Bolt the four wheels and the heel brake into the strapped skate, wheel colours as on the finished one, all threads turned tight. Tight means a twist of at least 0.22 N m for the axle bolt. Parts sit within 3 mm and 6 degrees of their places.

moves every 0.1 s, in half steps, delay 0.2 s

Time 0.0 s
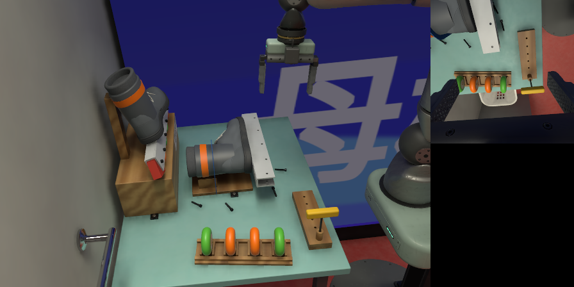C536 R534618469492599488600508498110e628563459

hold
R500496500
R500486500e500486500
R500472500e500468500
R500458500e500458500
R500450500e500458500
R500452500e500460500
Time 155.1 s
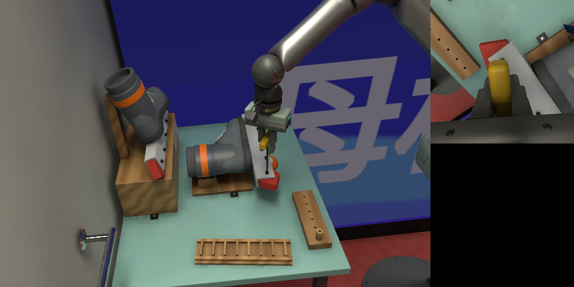C536 R522657460500600500404500527017e597563496

R500504500500452500500
R500508500500478500500
R500512500500494500500
hold
hold
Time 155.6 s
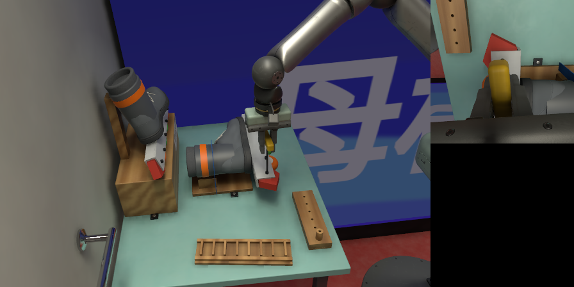C536 R522658460500600500401500487017e596566500

R500502500501544498500e498496490
R500502500501590498500
R500502500500604500500
R500502500500604500500
R500502500501604498500e503482469
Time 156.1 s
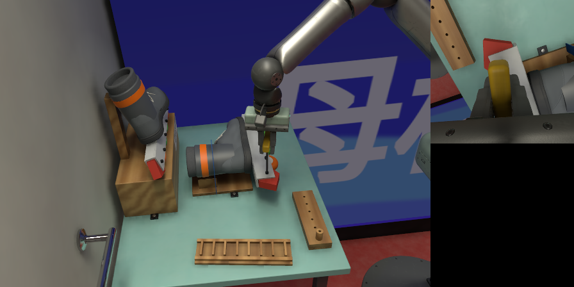C536 R522658460500600500408500539017e597563495

R500502500501604498500
R500502500500604500500
R501502498502604501500
R500502497503604500500e502488470
R500502500500604500500
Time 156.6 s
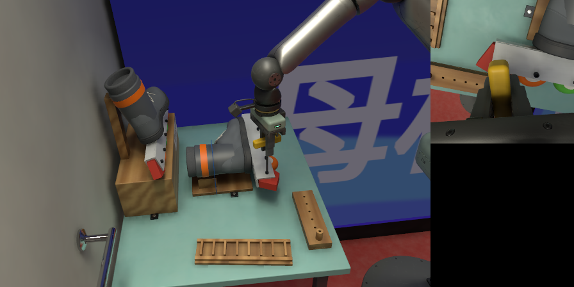C536 R522658460500600500483500599017e598557485

R499502502498602499500
R500502500500598500500
R501502498502576501500
R500502500500550500500
R500502500500538500500
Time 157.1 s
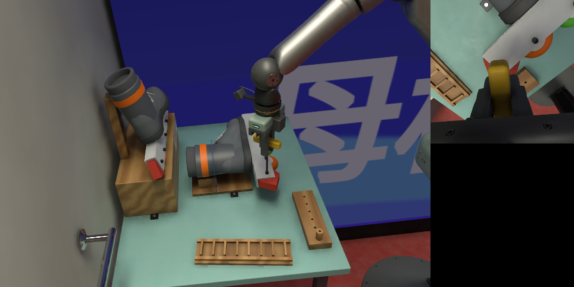C536 R522658460500600500567500574017e599555478

R500502500500536500500
R500502500500536500500
R498502499501534498500
R500502500501522498500
hold
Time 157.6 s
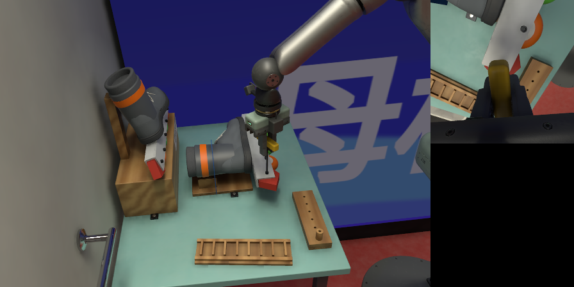C536 R522659460500600500588500548017e598554474

hold
R500502500500502500500
hold
hold
R500502500500494500500
R500500500500486500500
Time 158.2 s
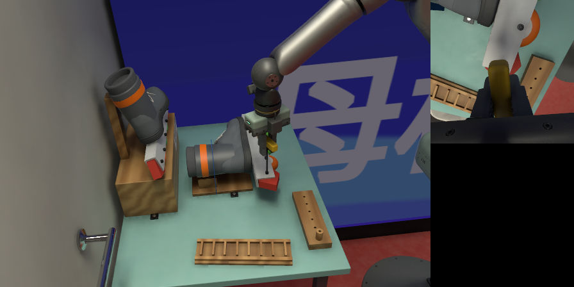C536 R522659460500600500589500545017e599554474

R500484500500490500500
R500470503500494500500
R502476510500482500500
R501492520500470500500e504500522
R501500533500464500500
